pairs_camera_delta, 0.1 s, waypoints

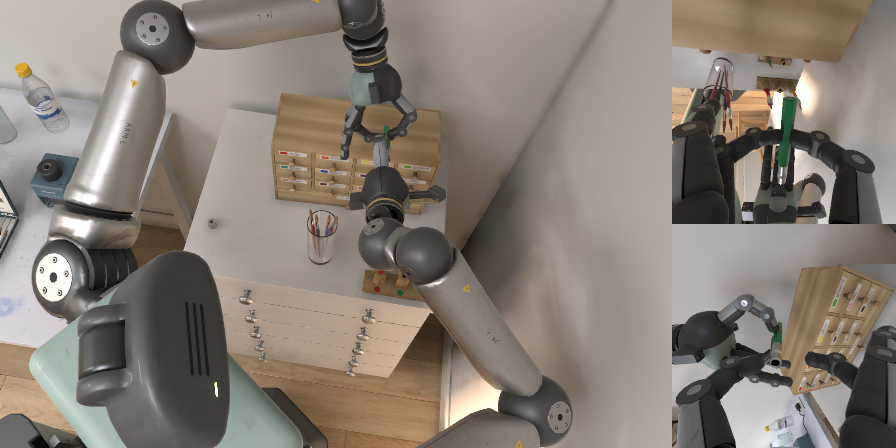R 89 -115 952, 8 -62 78, 21 78 59, 44, tips 0 -32 129, 23 99 133, 0 30 131, -23 101 131. L 92 -157 997, 22 77 60, 97 -13 -19, 5, tips 0 14 129, 23 -78 145, 0 -9 131, -23 -78 145. Base. Camera 1125, 5 -47 -88

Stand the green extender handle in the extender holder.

R: position x=+1 y=-17 z=+22 rotation rx=+0.2 ry=-0.1 rz=+0.0 grip=-1 thumb thumb_x=+0 thumb_y=+0 thumb_z=+0 index index_x=+0 index_y=+5 index_z=-5 middle middle_x=+0 middle_y=+0 middle_z=+0 ring ring_x=+0 ring_y=+2 ring_z=-2 | L: position x=+0 y=-1 z=+1 rotation rx=+0.3 ry=-0.3 rz=+0.6 grip=-5 thumb thumb_x=+0 thumb_y=-13 thumb_z=-8 index index_x=+0 index_y=+0 index_z=+0 middle middle_x=+0 middle_y=+19 middle_z=-14 ring ring_x=+0 ring_y=+0 ring_z=+0 | base forward=+0 left=+0 turn_left=+0.0
